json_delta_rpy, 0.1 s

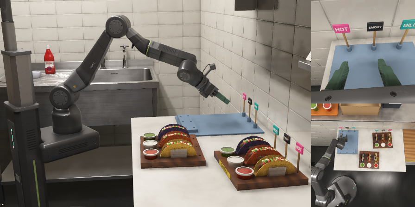R 577 -568 111, 66 -42 -62, -54 -84 0, 55. Base. Camera -702 -1663 561, 60 75 -27, 78 -63 -2

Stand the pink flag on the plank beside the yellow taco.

{"arm": {"position": {"x": 21.3, "y": -0.2, "z": -0.4}, "rotation": {"roll": 0.0, "pitch": 0.0, "yaw": -0.6}}}
